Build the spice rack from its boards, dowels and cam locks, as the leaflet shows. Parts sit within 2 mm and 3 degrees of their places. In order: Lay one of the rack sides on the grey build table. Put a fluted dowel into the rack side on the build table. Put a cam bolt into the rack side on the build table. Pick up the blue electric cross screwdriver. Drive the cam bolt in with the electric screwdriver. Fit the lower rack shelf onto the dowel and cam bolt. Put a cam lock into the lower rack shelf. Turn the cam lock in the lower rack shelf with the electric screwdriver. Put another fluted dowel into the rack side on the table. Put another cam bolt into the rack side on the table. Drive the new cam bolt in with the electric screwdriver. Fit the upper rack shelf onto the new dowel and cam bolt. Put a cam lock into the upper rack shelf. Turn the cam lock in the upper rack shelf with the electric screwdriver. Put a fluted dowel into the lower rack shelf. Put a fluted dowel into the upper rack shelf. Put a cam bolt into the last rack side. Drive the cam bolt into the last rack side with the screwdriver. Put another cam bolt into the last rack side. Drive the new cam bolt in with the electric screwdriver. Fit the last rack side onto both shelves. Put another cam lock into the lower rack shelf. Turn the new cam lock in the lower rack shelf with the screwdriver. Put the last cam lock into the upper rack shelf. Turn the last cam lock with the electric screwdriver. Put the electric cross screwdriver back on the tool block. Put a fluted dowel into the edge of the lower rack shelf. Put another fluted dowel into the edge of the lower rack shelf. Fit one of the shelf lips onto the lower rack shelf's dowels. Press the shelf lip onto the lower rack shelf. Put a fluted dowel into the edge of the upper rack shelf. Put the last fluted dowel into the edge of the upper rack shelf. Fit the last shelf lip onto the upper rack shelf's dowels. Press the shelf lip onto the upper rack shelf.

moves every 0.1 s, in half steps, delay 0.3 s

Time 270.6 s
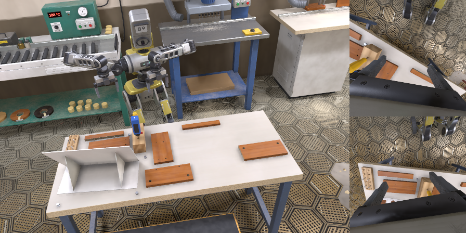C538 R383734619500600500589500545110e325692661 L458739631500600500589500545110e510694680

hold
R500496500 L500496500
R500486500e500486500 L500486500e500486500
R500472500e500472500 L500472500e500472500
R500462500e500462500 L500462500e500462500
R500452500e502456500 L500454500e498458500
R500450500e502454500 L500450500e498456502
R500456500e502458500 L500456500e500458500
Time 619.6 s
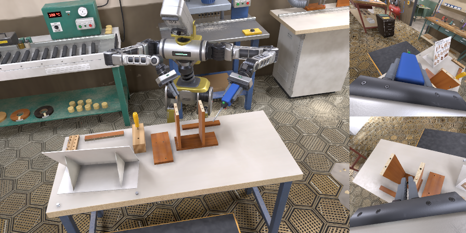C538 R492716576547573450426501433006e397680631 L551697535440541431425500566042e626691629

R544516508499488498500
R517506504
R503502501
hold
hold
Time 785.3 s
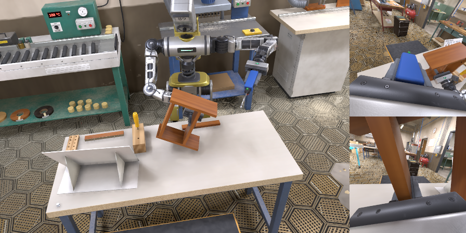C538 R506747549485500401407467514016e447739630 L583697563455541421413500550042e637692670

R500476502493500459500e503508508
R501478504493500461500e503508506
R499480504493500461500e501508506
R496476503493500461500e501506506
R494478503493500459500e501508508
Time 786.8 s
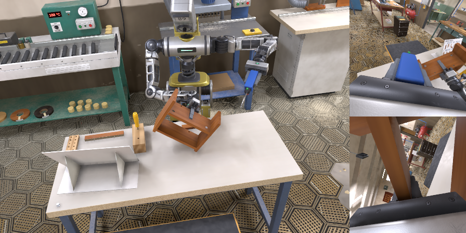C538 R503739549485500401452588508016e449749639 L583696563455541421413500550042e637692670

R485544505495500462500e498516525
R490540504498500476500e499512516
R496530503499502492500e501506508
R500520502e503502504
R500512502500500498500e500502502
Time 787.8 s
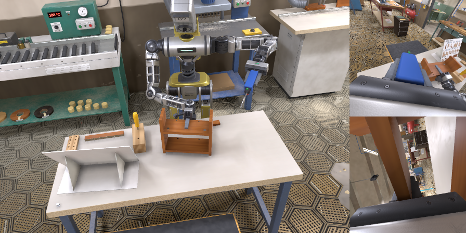C538 R498756550485500401500600501016e449756648 L582697563455541421413500550042e637692670

hold
hold
R500500502500500500528
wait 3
R500504510
R503502530
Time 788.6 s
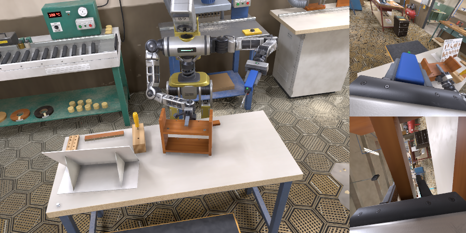C538 R498755550485500401500600500044e449756647 L583696563455541421413500550042e637692670

R507500550
R509500565
R511500575
R512498579
R510498569
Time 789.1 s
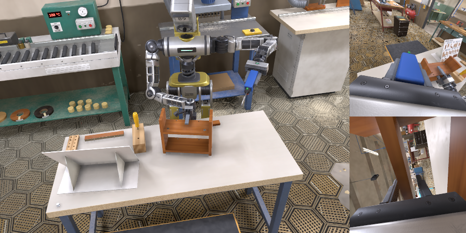C538 R499756556485500401500600500044e448758651 L583696563455541421413500550042e637692670

R508500556e494508523
R506488535
R502466514
R500442502
R500422500
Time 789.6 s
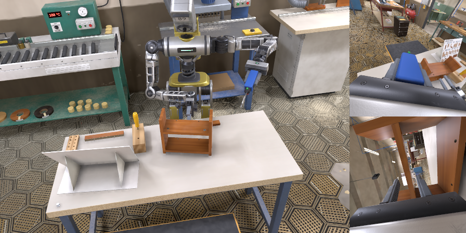C538 R502756576485501401500600501044e445762661 L583696563455541421413500550042e637692670

R500406500
R500392500e521486466
R500392500e525482459
R500400500
R500416500
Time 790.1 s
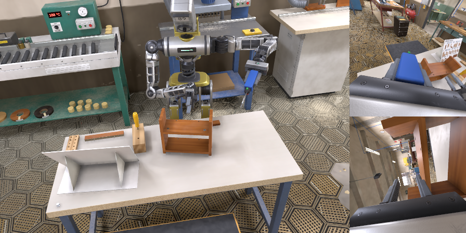C538 R502738577485501401500600501044e448761658 L582696563455541421413500550042e637692670

R500434500
R500458500
R498482500
hold
hold
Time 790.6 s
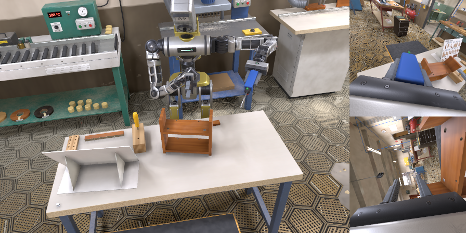C538 R502713577485501401500600501044e456756649 L583696563455541421413500550042e637692670

hold
B500500498
B499500493
B497500485
B495500476
L498498500 B494500467
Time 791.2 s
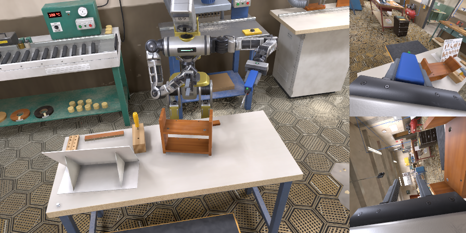C538 R502711577484500401500600500044e456756648 L582696563455541421413500550042e637692670

B492500460
R498500500 B491501453
L499498502 B490501446
B488501440
L498498501 B487500435
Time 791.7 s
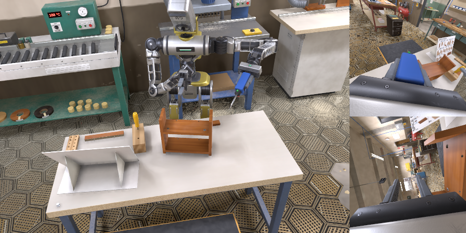C538 R490711581474500403500600501044e452756656 L568697559447541426419500559042e634692659

B487501431
B486501427
R500500500 L500498500 B485501424
B485501421
B485501420
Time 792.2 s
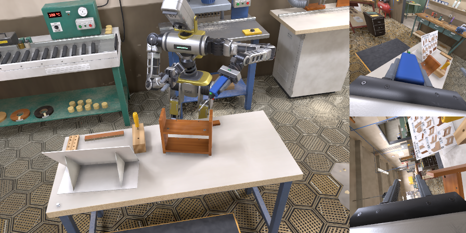C538 R464711596452500412500600500044e445756677 L535696555431541441435500576042e623692637

B485501419
B484501420
B484501422
B485501424
B486501426
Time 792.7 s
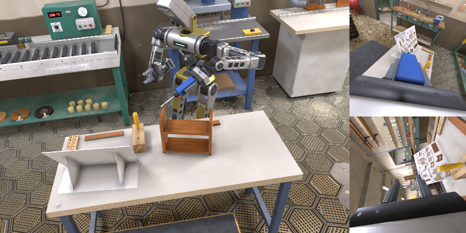C538 R438711622428500431500600501044e444756706 L493696562416541465461500592042e601692613

B487501430
B488501435
B489501440
B489501446
B491500453
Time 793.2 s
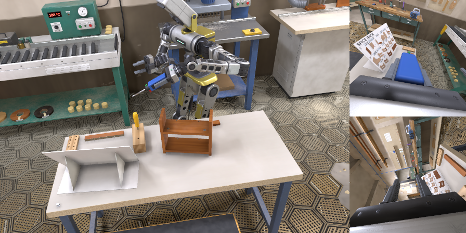C538 R421711654411500455500600501044e451756732 L456696581409541490489500599042e575692598

L503498499 B492500460
B494500468
R501500498 B495500475
L502498499 B497500483
R500498498 L504498499 B499500492
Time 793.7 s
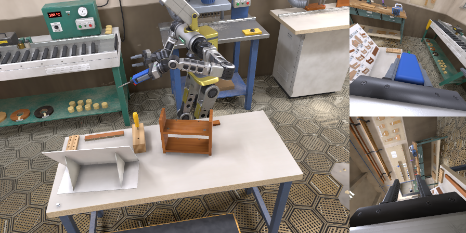C538 R415711678404500473500600500044e461756748 L435696599409541509509500600042e555692593

B502500498
B507500501
R500502500 B515500501
B523500500
B530500500
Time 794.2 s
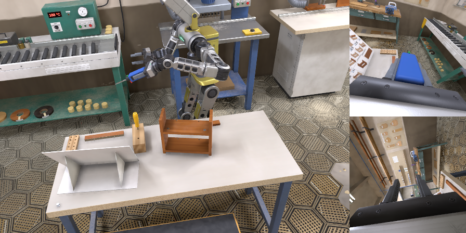C538 R414711684402500479500600500044e463756752 L430696604410541513515500599042e550692592

B537500500
B543500500
B549500500
L498500500 B554500500
B558500500
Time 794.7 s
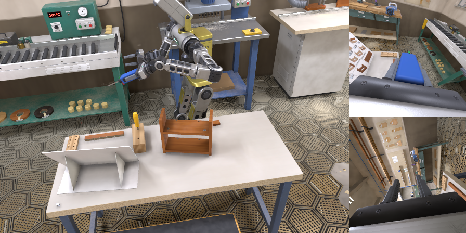C538 R401711680402500479500600500044e450756748 L418696600410541513515500599042e537692588

B562500501
B566500501
B568500501
B569500500
B569500500
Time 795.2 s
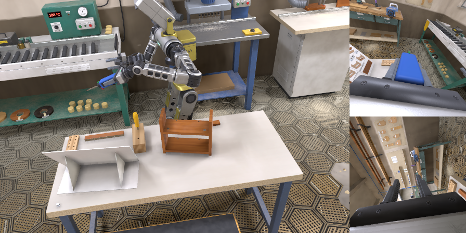C538 R372711670402500478500600500044e421756738 L388696590410541513515500599042e507692579

B569500500
B569500501
B567500501
B564500501
B561500500
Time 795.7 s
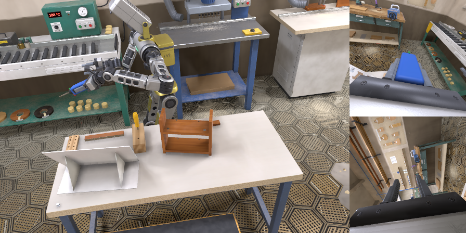C538 R335711659402500478500600500044e384756727 L351696579410541513514500599042e471692567

B557500500
B552500500
B546500501
B540500501
B534500500
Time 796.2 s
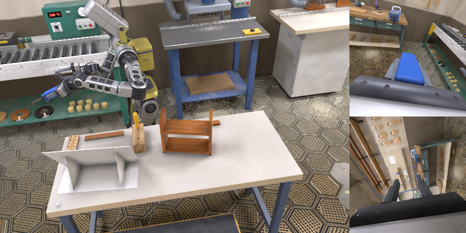C538 R301711648402501478500600500044e350756716 L318697568410541513514500599042e437692557

B527500500
B520500500
B513500500
hold
B501500503
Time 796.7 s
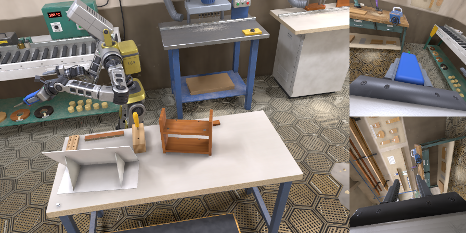C538 R282711642402501478500600501044e330756710 L299697562410541513514500599042e417692550

B500500508
B502500514
B503500520
B504500526
B505501532
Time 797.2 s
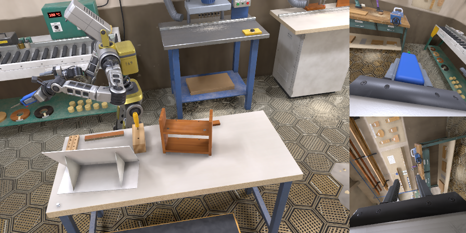C538 R278711639403500477500600500044e326756708 L296696560410541512513500599042e415692550

L502498499 B505501538
R501500498 B505500543
R503498499500498500500 B506500548
B507500553
B508500557
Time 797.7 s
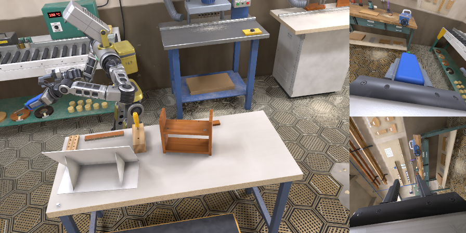C538 R281711626406500466500600501044e321756700 L307696549409541502502500600042e427692552

B508500562
R500500500 L502498501 B508501566
B509501569
B509501572
B510501575
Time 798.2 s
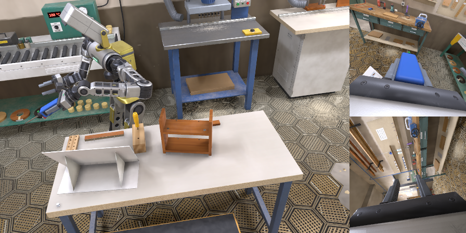C538 R291711602415500447500600501044e315756683 L333696532411541483481500598042e450692561

L502498501 B510500578
B510500580
B510501581
B511501582
B511501583
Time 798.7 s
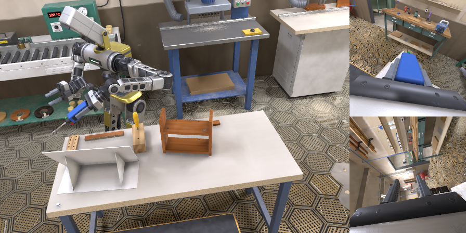C538 R310711577432500427500600501044e312756659 L368696521418541461457500590042e476692580

B510501583
B510501583
B510501582
B511501581
B510500579
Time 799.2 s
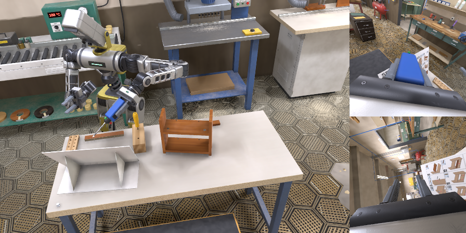C538 R344711552461501408500600501044e317756632 L418697519436541435428500570042e497692609

B510500577
B510501575
B509501572
B508501569
B508500565
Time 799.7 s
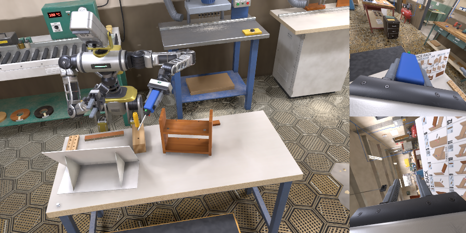C538 R380711541491500400500600500044e329756609 L461696533460541418410500544042e508692643

B508500561
L498498498 B508500556
B507500552
B506501547
B505501542
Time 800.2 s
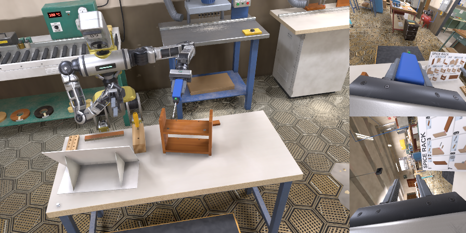C538 R411711541518500402500600500044e345756593 L492696554482541411402500519042e509692673

B505500537
R498500499 L498498499 B504500531
B503500525
B502500519
L498498499 B502500513
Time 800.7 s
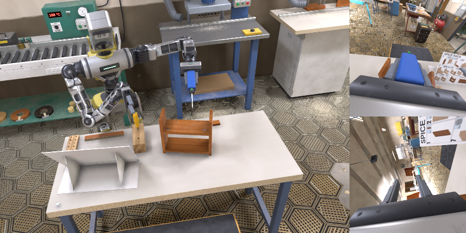C538 R432711546535500406499600500044e358756585 L509696572498541409400500502042e505692692

R496500498 B501500507
hold
hold
hold
hold
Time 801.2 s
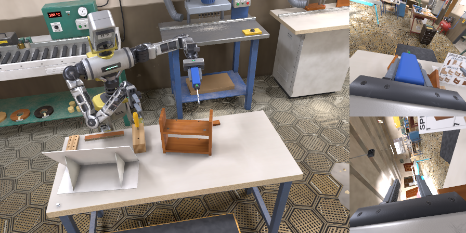C538 R440711548541500409499600500044e363756583 L515696579504541409400500495042e503692699

B499500504
B496500517
B491500535
R500498504 L501498507 B488499549
B486499554
B487500550
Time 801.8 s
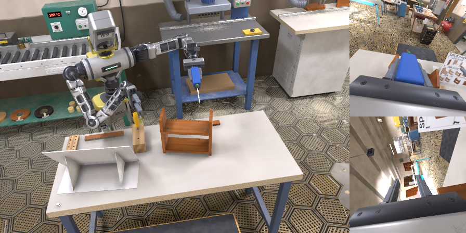C538 R441711549543501410499600500044e364756583 L516697582506541409400500493042e502692702

R500500500 B491500538
B496500519
R501502496 L499498494
R499502494
L500498497
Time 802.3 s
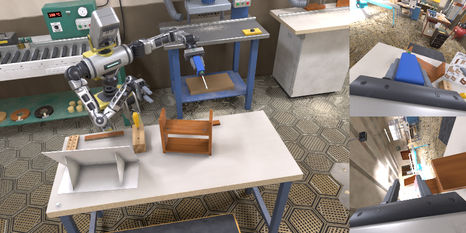C538 R455711569558500419499600500044e373756587 L522696615523541412403500475042e487692729

hold
hold
hold
R488504479501502488485
R472508456502504477500
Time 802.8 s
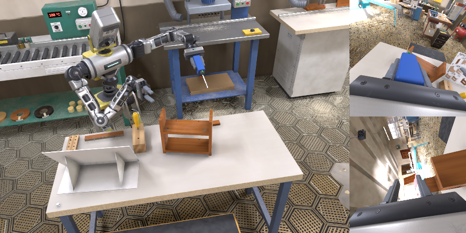C538 R456711569559500419499600500044e373756587 L523696615523541412403500475042e487692729

R456510433504504466500
R446512416505504457500
R437512405507504451500
R430512401511502449500e404502470
R426508400514498449500
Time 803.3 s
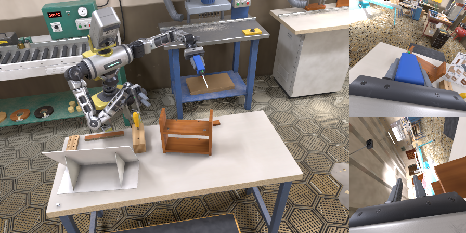C538 R449713557556491418520598502029e364758583 L523696615523541412403500475042e487692729

R423504400516496448500
R421502404520494450500
R420500405521492452500e420482489
R416498408526492452500e425478489
R412498410530492453500e430478495
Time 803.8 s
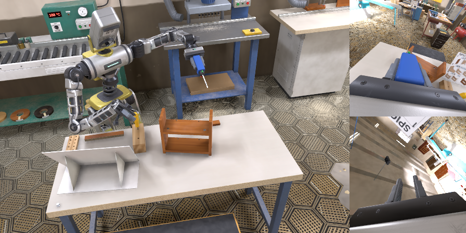C538 R429715529548476416563577514029e339758577 L523696615523541412403500475042e487692729

R412496417534492455500
R412494420535492456500
R413494425537492457500
R414496428539494461500e441460491
R415496434541498462500e442454489
